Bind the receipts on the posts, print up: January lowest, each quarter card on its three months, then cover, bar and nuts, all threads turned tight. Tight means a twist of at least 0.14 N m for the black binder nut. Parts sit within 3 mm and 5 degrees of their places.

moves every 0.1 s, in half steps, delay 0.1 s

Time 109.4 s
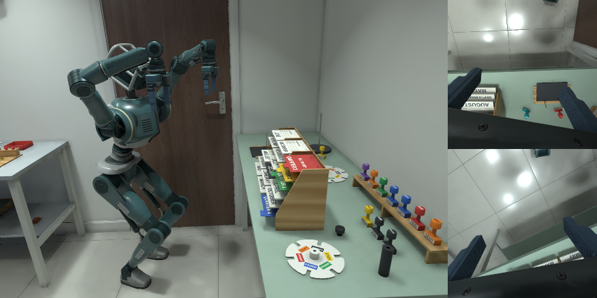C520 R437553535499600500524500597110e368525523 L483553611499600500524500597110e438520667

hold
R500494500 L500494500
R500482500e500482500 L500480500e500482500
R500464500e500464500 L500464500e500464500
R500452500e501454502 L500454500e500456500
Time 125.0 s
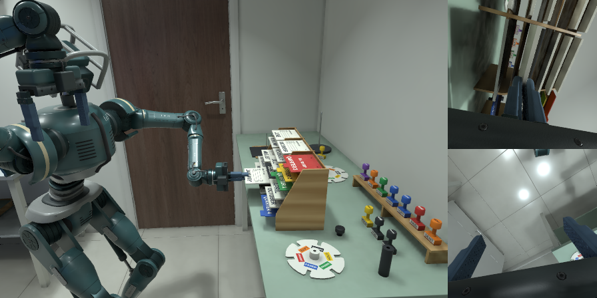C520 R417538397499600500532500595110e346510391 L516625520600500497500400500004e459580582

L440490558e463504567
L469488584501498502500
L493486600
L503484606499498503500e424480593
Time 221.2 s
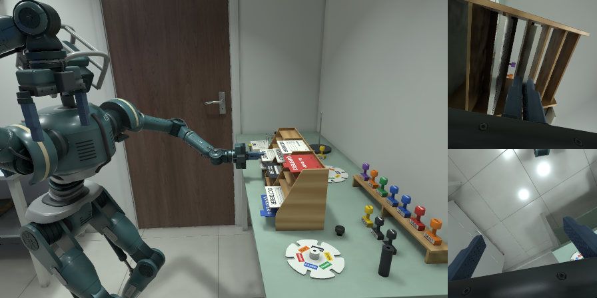C520 R417538397499600500532500595110e347510391 L541618559600500497500400500004e434593609

L397494506
L401496513
L425498534
L457498561501500502500
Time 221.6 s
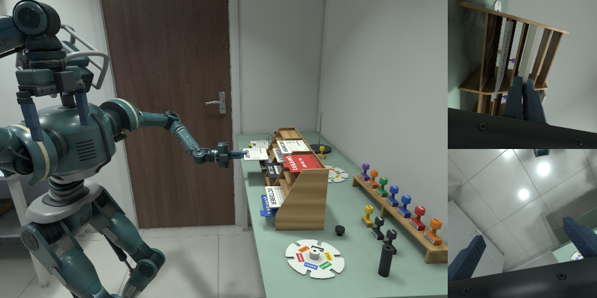C520 R417538397499600500532500595110e347510391 L518617561600500497501400500004e424583619

L492498585
L515500603500500504500
L526500611500498504500
L528498610500498504500
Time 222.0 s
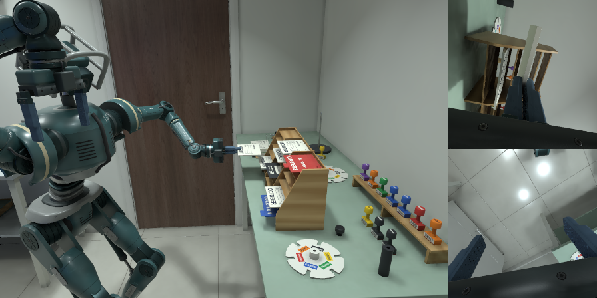C520 R417538397499600500532500595110e347510391 L518617581600503497503400500004e417570624

L528500610500498504500
L526500611500498504500
L526500611500498504500
L528500610500498504500
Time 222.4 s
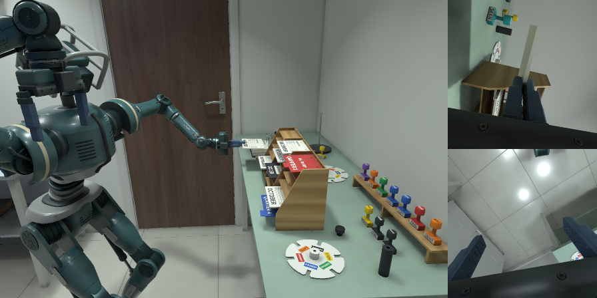C520 R417538397499600500532500595110e347510391 L523616601600505498505400500004e415566625

L528500610500498504500
L527500608500498504500
L527500608500498504500
L526500606499498503500
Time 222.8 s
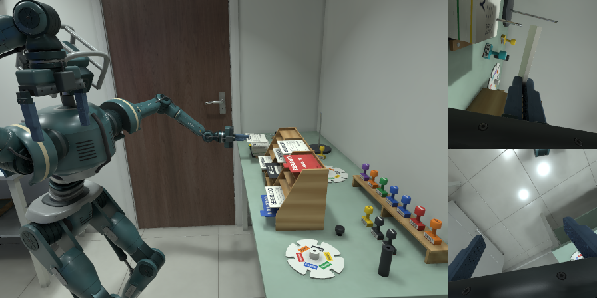C520 R417538397499600500532500595110e347510391 L530616625600509499509400499004e415566625

L527500599499498503500
L525504584499498503500
L523510553499498503500
L523512522
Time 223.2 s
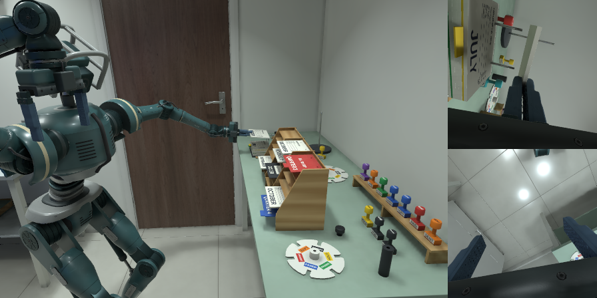C520 R417538397499600500532500595110e347510391 L536617645599511500511401499004e420574623

L516510505
hold
hold
hold
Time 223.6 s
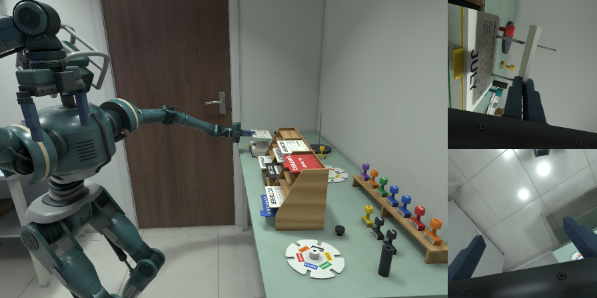C520 R417538397499600500532500595110e347510391 L539619648599512500512401500004e423580620

L498498501
L496500502500498500500
L496504500
L497506499
L500508500
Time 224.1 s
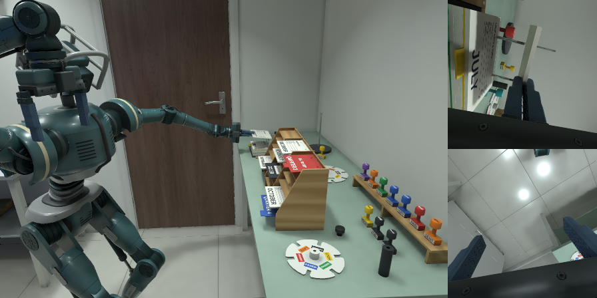C520 R417538397499600500532500595110e347510391 L539619649599512501512401500004e422579621

L500510500
hold
hold
hold
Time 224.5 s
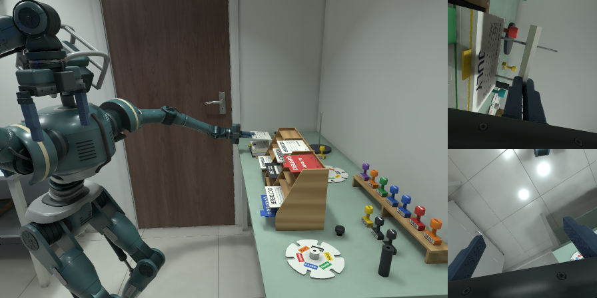C520 R417538397499600500532500595110e347510391 L539621648599512501512401500004e423580620

L500508500
L500520500
L500534500
L500540500
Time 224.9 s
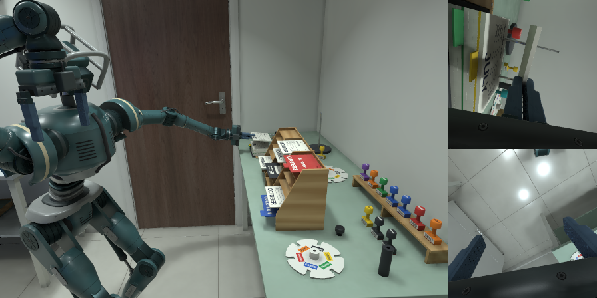C520 R417538397499600500532500595110e347510391 L539623649599512501512401500004e424582620

L500538500
L500526500500500500510
L500512500
L500504500
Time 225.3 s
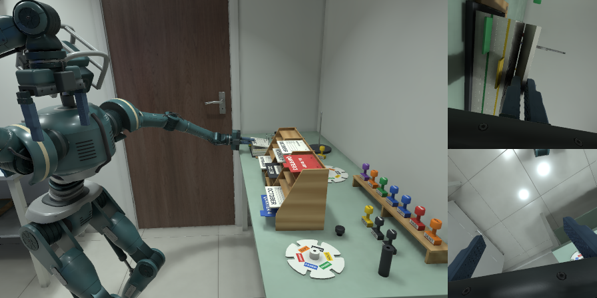C520 R417538397499600500532500595110e347510391 L539630648599512501512401500012e426587617

hold
L500500500
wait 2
L484498499
L467496497
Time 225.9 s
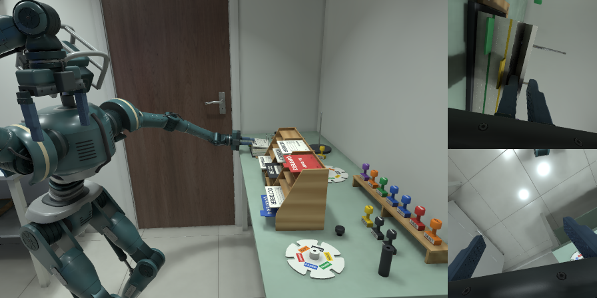C520 R417538397499600500532500595110e347510391 L539631648599512501512401500014e426588617

L452492486
L449492468500502500503
L465494437501502497500
L486494413500502496500
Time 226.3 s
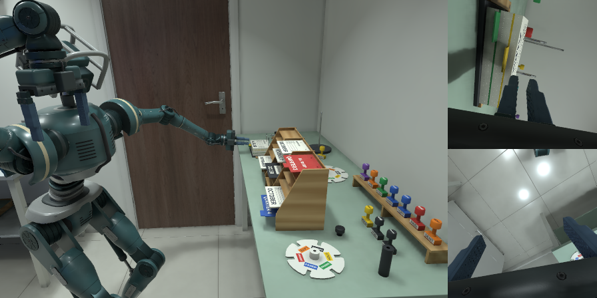C520 R417538397499600500532500595110e347510391 L530629645599512501512401500017e419578623

L498496397500502496500
L502496391500502496500
L500496387500502496500
L501496389500502496500
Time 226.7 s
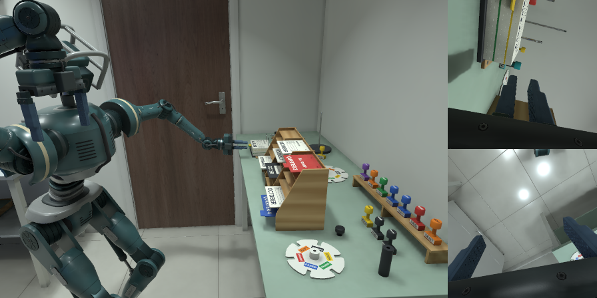C520 R417538397499600500532500595110e347510391 L527628622600509500509400500017e417573624

L503496388500502496500
L503496388500502496500e516522492
L501496389500502496500e517530489
L501492389502502495500e518538486
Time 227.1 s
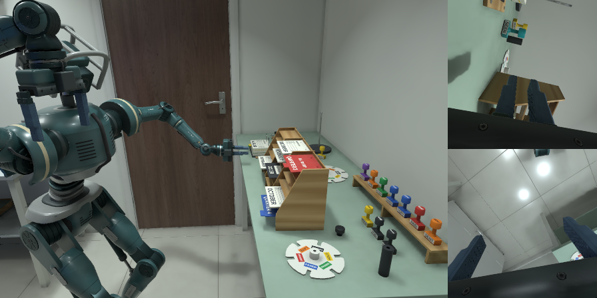C520 R417538397499600500532500595110e347510391 L527628601600506499506400500017e419576623

L499500390500502496500
L502496391500502496500
L501496394500502496500
L500496401500502496500
